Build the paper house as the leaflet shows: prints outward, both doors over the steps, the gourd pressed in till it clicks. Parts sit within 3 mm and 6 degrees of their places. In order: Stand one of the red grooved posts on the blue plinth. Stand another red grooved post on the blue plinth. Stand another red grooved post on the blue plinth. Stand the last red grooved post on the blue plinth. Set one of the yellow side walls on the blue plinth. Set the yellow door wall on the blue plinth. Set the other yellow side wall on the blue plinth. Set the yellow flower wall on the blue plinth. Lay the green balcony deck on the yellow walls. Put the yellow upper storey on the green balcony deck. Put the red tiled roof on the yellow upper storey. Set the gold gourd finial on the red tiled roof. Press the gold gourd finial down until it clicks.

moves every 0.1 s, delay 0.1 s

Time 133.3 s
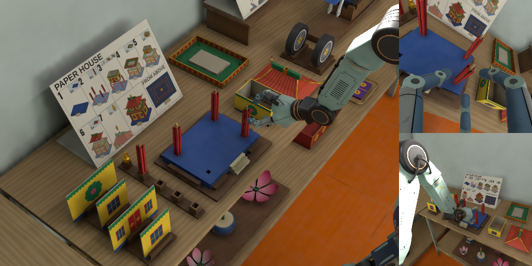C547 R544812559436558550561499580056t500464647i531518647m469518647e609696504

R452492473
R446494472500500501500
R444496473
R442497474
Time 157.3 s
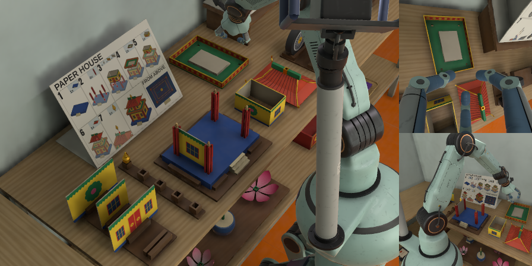C547 R526800636496586550594486531042t500471647i525515647m475515647e564691545

R475501445492482491500
R474501446493481491500
R474502446493479491500
R475502446492478492500
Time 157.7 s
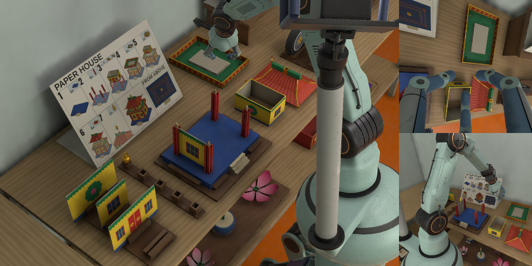C547 R515800612496591540579478558042t500471647i525515647m475515647e563687536

R474502445492477492500
R474503445492476492500
R474503446493476492500
R474503445493475492500
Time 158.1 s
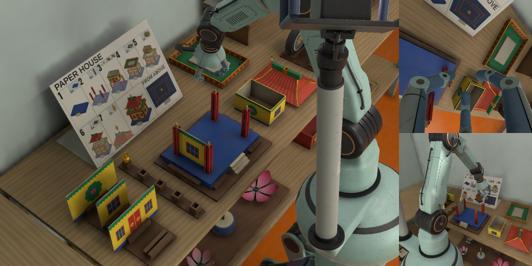C547 R505801591495595531555477580042t500471647i525515647m475515647e562686531

R474503445493475493500
R473503445492475493500
R473504446492475493500
R473504446493475494500
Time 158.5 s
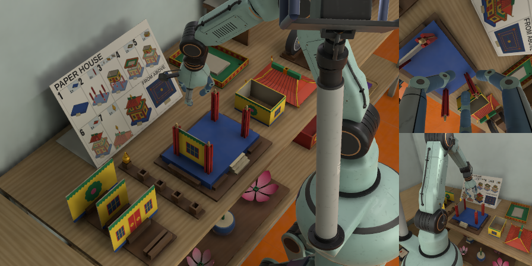C547 R493802564497598519514482597042t500471647i525515647m475515647e557687525

R474504445493475495500
R474505445493475495500
R474505445494476495500
R473505445494476496500
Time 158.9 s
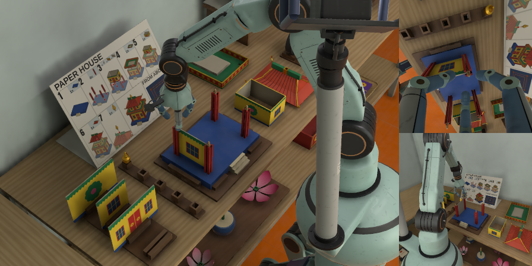C547 R482804540501600510476491597042t500471647i525515647m475515647e549690520

R474506445494477497500
R474507446494478497500
R474507446494480498500
R474508445495481499500
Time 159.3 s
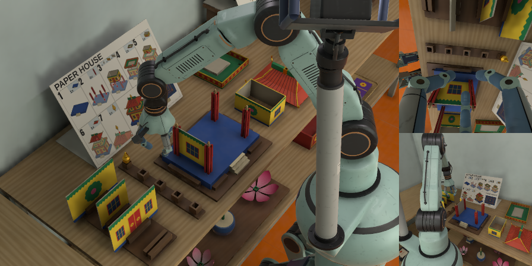C547 R471806516504600503445500583042t500471647i525515647m475515647e539696514

R474508445495482500500
R475509447496483500500
R478510454497487501500
R483511462497491501500
